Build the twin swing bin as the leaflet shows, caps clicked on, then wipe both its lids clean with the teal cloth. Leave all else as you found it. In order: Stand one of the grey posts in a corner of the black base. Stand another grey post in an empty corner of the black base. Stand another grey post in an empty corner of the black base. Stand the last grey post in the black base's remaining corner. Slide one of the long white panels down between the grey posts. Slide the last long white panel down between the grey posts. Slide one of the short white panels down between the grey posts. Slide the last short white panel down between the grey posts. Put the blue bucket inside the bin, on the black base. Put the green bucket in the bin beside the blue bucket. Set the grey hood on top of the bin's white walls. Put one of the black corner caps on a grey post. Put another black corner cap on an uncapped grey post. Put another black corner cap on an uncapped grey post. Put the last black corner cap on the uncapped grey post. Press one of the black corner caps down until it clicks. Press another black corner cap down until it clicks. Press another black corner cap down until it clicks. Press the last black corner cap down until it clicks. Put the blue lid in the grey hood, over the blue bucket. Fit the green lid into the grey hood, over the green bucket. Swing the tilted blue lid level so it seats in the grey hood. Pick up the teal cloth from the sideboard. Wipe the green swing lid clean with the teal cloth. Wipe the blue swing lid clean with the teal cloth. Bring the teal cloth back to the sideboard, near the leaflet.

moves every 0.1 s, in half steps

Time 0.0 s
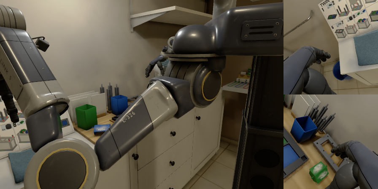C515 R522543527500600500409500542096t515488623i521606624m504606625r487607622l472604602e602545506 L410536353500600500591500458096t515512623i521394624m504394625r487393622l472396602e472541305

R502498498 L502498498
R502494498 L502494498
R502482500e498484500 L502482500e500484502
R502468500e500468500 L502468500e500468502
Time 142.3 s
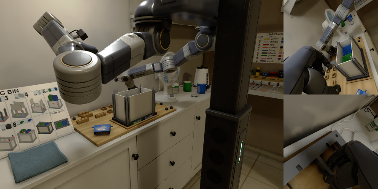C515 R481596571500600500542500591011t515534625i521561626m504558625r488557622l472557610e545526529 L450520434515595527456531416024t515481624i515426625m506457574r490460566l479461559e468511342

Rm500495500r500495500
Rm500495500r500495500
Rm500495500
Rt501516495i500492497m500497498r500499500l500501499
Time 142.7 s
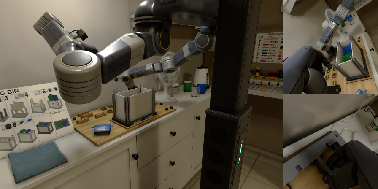C515 R481596571500600500543500591010t515532624i521562625m504552626r488552622l473553610e545526529 L450520434515595527456531415024t515481624i515426625m506457574r490460566l479461559e468511342

Rt503530488i499485494m500495496r500501500
Rt503530488i499485495m501495496
Ri499486495m501491495
Ri499484494m501489494
Rt502526488i499483493m500487494r500499500l500499500
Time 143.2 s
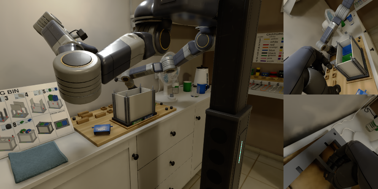C515 R481596571500600500543500591004t516538623i521559625m504555625r488553622l473554609e545526529 L450520434515595527457531416024t515481624i515426625m506457574r490460566l479461559e468511342

Rt502528487r500498500
Ri500482493
Rt503530486m503488494
Rl505492496
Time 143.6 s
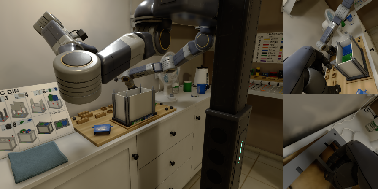C515 R481596571500600500543500591004t516537624i521558625m502554625r487551622l473553609e545526529 L450520434515595527456531416024t515481624i515426625m506457574r490460566l479461559e468511342

Rl507488494
Rl506488494
Rt502530485l505489492
Rl505489492
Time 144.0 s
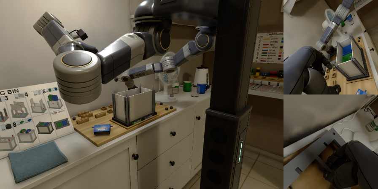C515 R481596571500600500543500590004t516537624i522558625m505554625r487551622l479541603e545526529 L450520434515595527456531416024t515481624i515426625m506457574r490460566l479461559e468511342

Rm500487493l504490492
Rt503530485l503493493
hold
hold
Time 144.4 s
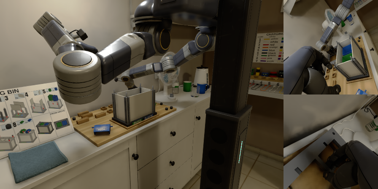C515 R481596571500600500543500590004t517537624i522558625m507554625r487551622l484530592e545526529 L450520434515595527456531416024t515481624i515426625m506457574r490460566l479461559e468511342

hold
R502478500
R502452500
R502422502
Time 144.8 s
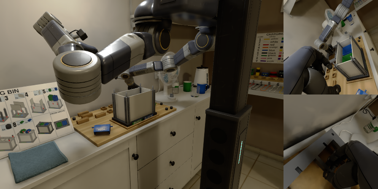C515 R481590571500600500543500591004t517537624i522558625m507554626r487551622l485529592e546525530 L450520434515595527457531415024t515481624i515426625m506457574r490460566l479461559e468511342

R504402500
R504392500e508458528
R504392500e502452524
R504392500e497454518
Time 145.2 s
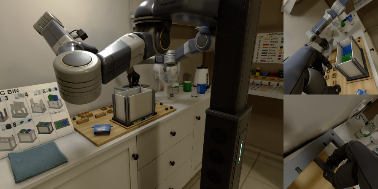C515 R481570571500600500543500591004t517537624i522558625m507554626r487551622l485529592e548517536 L450520434515595527457531416024t515481624i515426625m506457574r490460566l479461559e468511342

R504394498e497456514
R503408492500492500500e503458516
R503426486500482500500
R505452480500472500500
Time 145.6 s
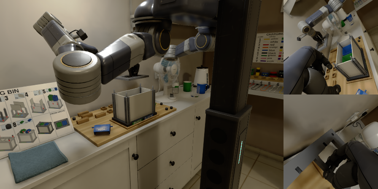C515 R481548569500600500534500594004t517538624i522558625m507554626r487551622l485529592e550508540 L450520434515595527457531416024t515481624i515426625m506457574r490460566l479461559e468512342

R506474474498466500500
R506490470498464500500
R506496470500462500500
R506498470500462500500
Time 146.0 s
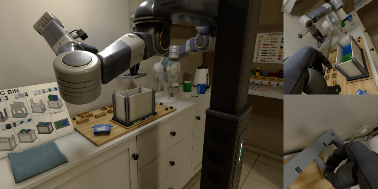C515 R482546563500600500510500600004t517538624i522558625m507554626r487551622l485529592e557510543 L450520434515595527456531416024t515481624i515426625m506457574r490460566l479461559e468512342

R506498470500464500500e531504510
R504498472500464500500e531502510
R504498472500462500500e531506508
R506500470498462500500e533506508
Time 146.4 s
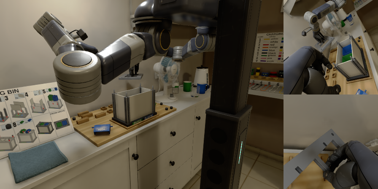C515 R483546556500600500478500598004t517538624i522558625m507554626r487551622l485529592e564511545 L450520434515595527457531416024t515481624i515426625m506457574r490460566l479461559e468512342

R506498470500464500500
R506498472500464500500
R506498470498462500500
R506498470498462500500
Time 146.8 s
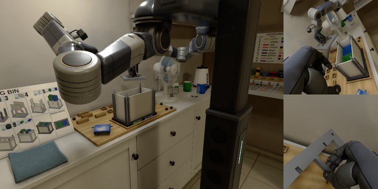C515 R483547549501600500451501587004t517538624i522558625m507554626r487551622l485529592e570512546 L450520434515595527456531416024t515481624i515426625m506457574r490460566l479461559e468512342

R504498470500464502500e528502504
R504498472500464502500
R506498472500462500500
R506498470500462500500
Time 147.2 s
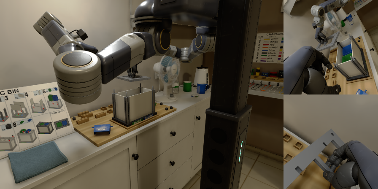C515 R484547543500600500429500570004t517538624i522558625m507554626r487551622l485529592e576513547 L450520434515595527456531415024t515481624i515426625m506457574r490460566l479461559e468511343

R506498470500462500500
R506498470498464500500
R506498470498464500500e518502501
R504498470500462502500e518498501
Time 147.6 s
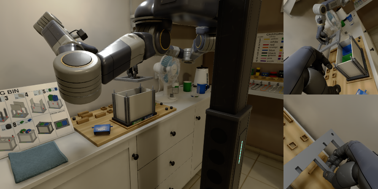C515 R485547536500600500412500547004t517538624i522558625m507554626r487551622l485529592e581514547 L450520434515595527456531415024t515481624i515426625m506457574r490460566l479461559e468512343

R504498472500462502500e516500501
R506498472500464500500e510502499
R506498472500464500500e510502499
R504498470498462500500
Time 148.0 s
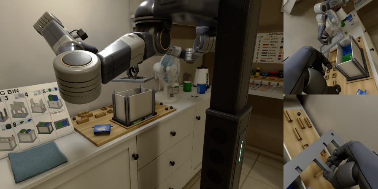C515 R485547531500600500403500524004t517538624i522558625m507554626r487551622l485529592e584515547 L450520434515595527456531415024t515481624i515426625m506457574r490460566l479461559e468511343

R506498470500462500500
R506498470500464502500
R506498470500464500500
R504498470500462500500
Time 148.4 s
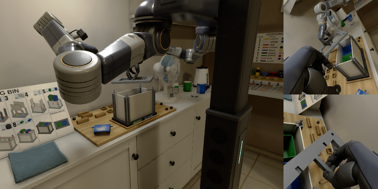C515 R486547523500600501400500492004t517538624i522558625m507554626r487551622l485529592e584516546 L450520434515595527456531415024t515481624i515426625m506457574r490460566l479461559e468511343

R504498470498462500500
R504498470498464500500e492498501
R506498470500464500500
R506498470500462500500
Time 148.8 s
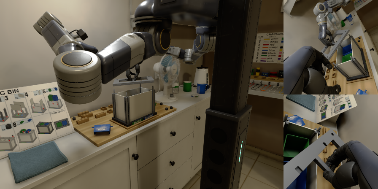C515 R486547517500600500407500464004t517538624i522558625m507554626r487551622l485529592e583516546 L450520435515595527456531415024t515481624i515426625m506457574r490460566l479461559e468511343

R504498470500462500500
R504500472500462500500
R506500472500462500500
R506498470500464500500
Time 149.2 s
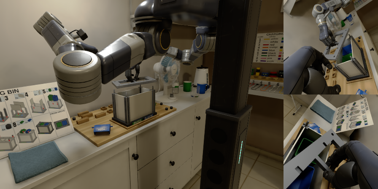C515 R487547510500600500421500439004t517538624i522558625m507554626r487551622l485529592e578517546 L450520434515595527456531415024t515481624i515426625m506457574r490460566l479461559e468511343

R506498470500464500500e476496500
R506498470500464500500e474494500
R506498470498462500500e472496498
R504498472498462500500
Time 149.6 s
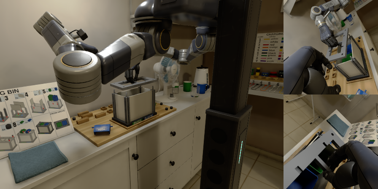C515 R488547504500600500441500419004t517538624i522558625m507554626r487551622l485529592e573516545 L450520434515595527456531416024t515481624i515426625m506457574r490460566l479461559e468512343

R504498472500464500500
R506498472500466500500
R506498476500472500500
R503498486500484500500
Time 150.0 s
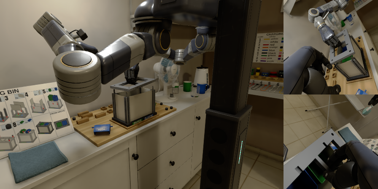C515 R488547498500600500461500408004t517538624i522558625m507554626r487551622l485529592e566516544 L450520434515595527457531415024t515481624i515426625m506457574r490460566l479461559e468511343

hold
hold
hold
R504500502498508502500
R504504502494516504500
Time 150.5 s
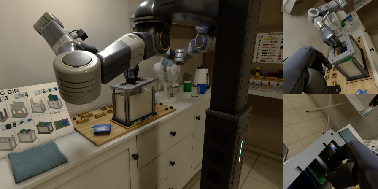C515 R488547498500600500460499408004t517538624i522558625m507554626r487551622l485529592e566516544 L450520434515595527456531415024t515481624i515426625m506457574r490460566l479461559e468511343

R504506504492520507500
R504504504494518506500
Re516504501
R504498500500504500500
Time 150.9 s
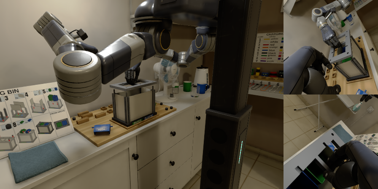C515 R488548499496600496450494414004t517538624i522558625m507554626r487551622l485529592e572520544 L450520434515595527456531415024t515481624i515426625m506457574r490460566l479461559e468511343

R502498500500502500500
hold
R502500500
R502508500
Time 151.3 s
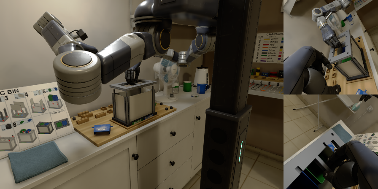C515 R488548499496600496449494414004t517538624i522558625m507554626r487551622l485529592e572520544 L450520434515595527457531415024t515481624i515426625m506457574r490460566l479461559e468511343

R502514498500498500500
R502514498
R502512500
R504512500
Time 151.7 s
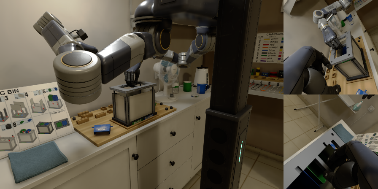C515 R488552499496600496450494414004t517538624i522558625m507554626r487551622l485529592e572521543 L450520434515595527456531415024t515481624i515426625m506457574r490460566l479461559e468511343

R504510500
hold
hold
hold
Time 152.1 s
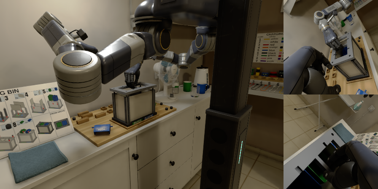C515 R488553499496600496450494414004t517538624i522558625m507554626r487551622l485529592e572522543 L450520434515595527456531415024t515481624i515426625m506457574r490460566l479461559e468511343

R504506500
R504516500
R502518500500502502500
R502516500
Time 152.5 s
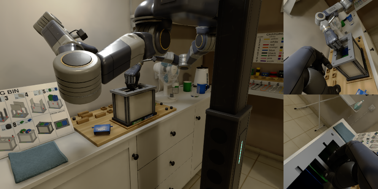C515 R488556499496600496450494414004t517538624i522558625m507554626r487551622l485529592e573524542 L450520434515595527456531415024t515481624i515426625m506457574r490460566l479461559e468511343

hold
R504502500
hold
hold
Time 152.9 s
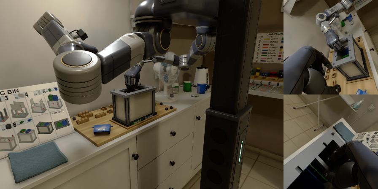C515 R488557499495600496449494414004t517538624i522558625m507554626r487551622l485529592e574525542 L450520434515595527456531415024t515481624i515426625m506457574r490460566l479461559e468511343

Rt501516494i499491497m499493497l500499498 L493510511498496502500t500495500i500504500
Rt500500501i500499500m500499500l499500500 L482524525496492502500
Rt500498500i500501500m500501500r500502500l499501501 L469540542494488500500i500504500e475500518
R502498500t500498500i500503500m501503500r500503500l499503502e498494504 L457552553494482500500t501496499i501503500e470502526
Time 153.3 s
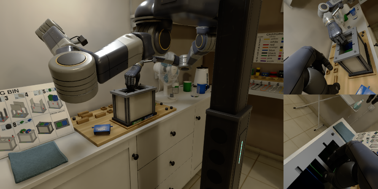C515 R488557499495600496449494414008t517535624i522560625m507556626r487552622l484530592e574525542 L444527441512596525463528412018t515476624i515430625m506457574r490460566l479461559e464512345

R502482500t500497499i500504500m501504500r500505500l499504502e496486506 L452558557492480501500t500499500i500501500e466506532
R508462501498500500500t499493500i500508500m500510500r500508499l495516510e499480508 L450560557492480503500t500495499i500504499e464504536
R529446514496506502500t499490500i499509500m499512499r500512500l493525513 L450558559492480503500t500501500i500499500e464504538
R554442529496514504500t498492500i499506500m498510499r500510500l493528513 L452558559492480503500t500495499i500505499m500500499e463504543
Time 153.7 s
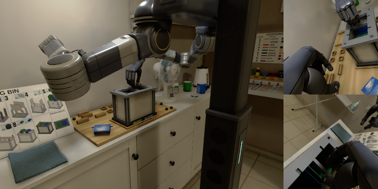C515 R491549501494600494446492416025t516527624i522568625m507566626r487562621l478549603e576522544 L432540454509597520476522405015t515474624i515431625m506457574r490460566l479461559e457513353

R575448539494518506500m497505499r500510500l495523508 L452558559492478503500t500502501i500499501m500500501e463502547
R583458545492520507500t499498500l497514503 L452558559490478503500m500500501
R585462547492520505500l498510502 L450560559492480505500m500500501
R585464547492520505500l498506501 L450562559492480505500
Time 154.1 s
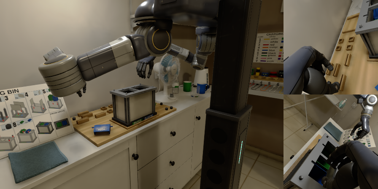C515 R507540509489599491436486424030t515524624i522569625m504569625r487570621l474568608e596524542 L423552465505599515488516402016t515475625i515431626m506457575r490460566l479461559e449514364

R585464547494520506500e592508470 L448560560492478503500t500501500e468502562
R585462545494520506500e588504466 L448560558492478503500e470500566
R585462545492520505500l500501500e580506461 L448558558492480503500e473504572
R585462545492520505500e569508457 L450560559492480503500e477506578
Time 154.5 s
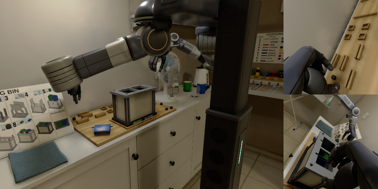C515 R527531521481598488425478438030t515524624i522569625m504569625r487570621l472571609e616526534 L409567479503600508505508400017t515476625i515431626m506457575r490460566l479461559e442515378

R585464547492520507500e563506456 L448560560492480503500e481506583
R585464547492520507500e557504456 L448560558492478503500
R583464545492520505500e550500461 L450558557492478503500
R579464543494518504500e540496465 L451556553492482503500
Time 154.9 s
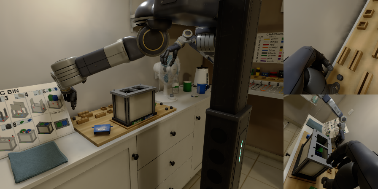C515 R545523531475596487417471451030t515524624i522569625m504569625r487570621l473572609e629527524 L398581492501600502520502402017t515476625i515431626m506457575r490460566l479461559e439516397

R562472534494514504500e528494474 L464546538494486502500
R541482521496510502500 L481534519
R521490509 L492518507500496502500
hold
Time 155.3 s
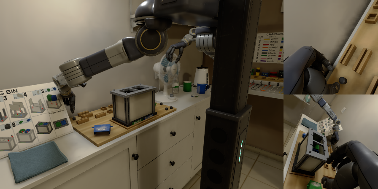C515 R552520535472595486415469457030t515524624i522569625m504569625r487570621l473572609e634527520 L394587496501600500525500403017t515476625i515431626m506457575r490460566l479461559e440518408

hold
hold
R502500498
R502500498
L500498496
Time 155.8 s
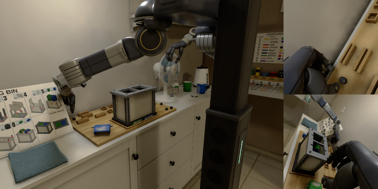C515 R552520535472595486415469457030t515524624i522569625m504569625r487570621l473572609e634526520 L394587496500600500525500403017t515476625i515431626m506457575r490460566l479461559e440518408

R500500496
L500498496
hold
hold
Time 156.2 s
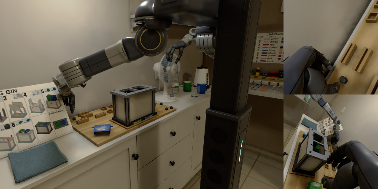C515 R552520535472595486415469457030t515524624i521569625m504569625r487570621l473572609e634527520 L394587496500600500525500403017t515476625i515431626m506457575r490460566l479461559e440518408

L502510498
L502526498
L502542498
L502548498
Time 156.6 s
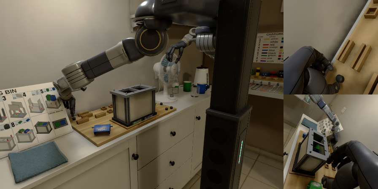C515 R552520535472595486415469457030t515524624i522569625m504569625r487570621l473572609e634527520 L394594496500600500525500403017t515476625i515431626m506457575r490460566l479461559e441521409

L502542498
L502532498
L502516498
hold
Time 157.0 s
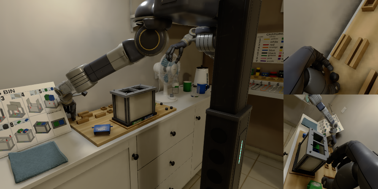C515 R552520535472595486415469457030t515524624i522569625m504569625r487570621l473572609e634527520 L394600496500600500525500403017t515476625i515431626m506457575r490460566l479461559e444525412

hold
hold
Lt500494500i499505500
hold
Lt500494500i500506500
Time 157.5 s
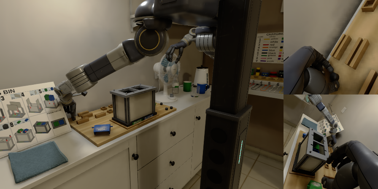C515 R552520535472595486415469457030t515524624i522569625m504569625r487570621l473572609e634527520 L394600496500600500525500403010t515471625i515435626m506457575r490460566l479461559e444525412

Lt500495500i501506500
Lt500495500i501506500
Lt500495500
Lt501494498i501506498m500500499
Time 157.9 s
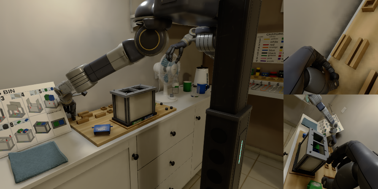C515 R552520535472595486415469457030t515524624i522569625m504569625r487570621l473572609e634527520 L394599496500600500525500403006t515468625i516438626m506457575r490460566l479461559e444525412

Lt501489496i502512496m500500497r500500498l500500498
Lt502484494i503517494r500500497l501500497
Lm500500497
Lt501484495m500500497r500500497l501499497
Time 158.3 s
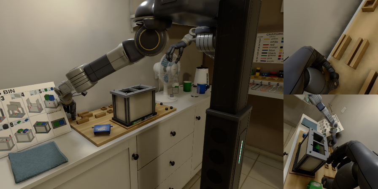C515 R552520535472595486415469457030t515524624i521569625m504569625r487570621l473572609e634527520 L394599496500600500525500403004t515467624i517439626m506457571r490460563l479461557e444525412

Li502516494m500500497r500500497
Lt502484495m500500497l500500498
Lm500500497r500500497l500500498
hold
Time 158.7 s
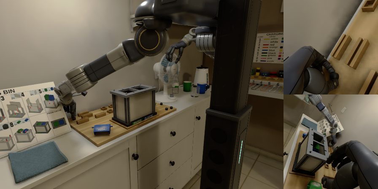C515 R552520535472595486415469457030t515524624i522569625m504569625r487570621l473572609e634527520 L394599496500600500525500403004t515467624i517440626m506456568r491460560l479460554e444525412

Lm500500498l501502500
Ll501501500
Ll501501501
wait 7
L502478498
L506454498
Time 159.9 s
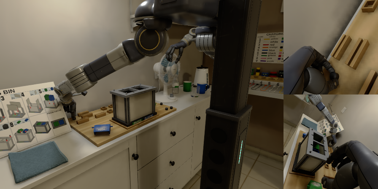C515 R552520535472595486415469457030t515524624i522569625m504569625r487570621l473572609e634527520 L394598496500600500525500403004t515467624i517440626m507456566r491460559l479461554e443524412

L518426495e477462461
L534410494e475448452
L542402491e477442453
L544402493
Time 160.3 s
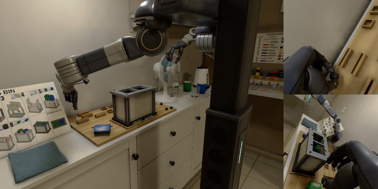C515 R552520535472595486415469457030t515524624i522569625m504569625r487570621l473572609e634527520 L399580495500600500525500403004t515467624i517440626m507456566r491460559l479461554e438514401

L544404495
L544402495
L544402493e492442474
L548404493e493438482
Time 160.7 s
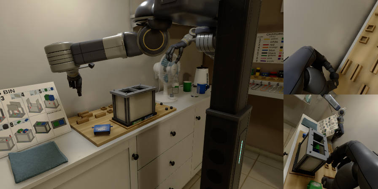C515 R552520535472595486415469457030t515524624i522569625m504569625r487570621l473572609e634527520 L408561495500600500525500403004t515467624i517440626m507456566r491460559l479461554e436502394

L562416492
L578434491
L592460490
L602484489e501474490
